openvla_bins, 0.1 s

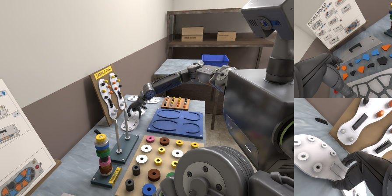R -77 115 1133, 3 92 40, -96 -8 25, 51, tips 13 8 105, 19 72 106, 4 71 105, -8 34 48, -18 33 44. L -18 246 272, 3 92 40, 100 -3 0, 81, tips 13 10 103, 18 -89 104, 3 -90 105, -11 -90 102, -24 -88 86. Base. Camera 572, -3 -92 -40

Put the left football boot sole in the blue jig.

137 117 123 128 140 134 113 128 128 128 128 128 128 128 128 128 128 128 128 128 128 128 128 128 128 128 128 128 255 128 128 128 128 128 128 128 128 128 128 128 128 128 128 128 128 128 128
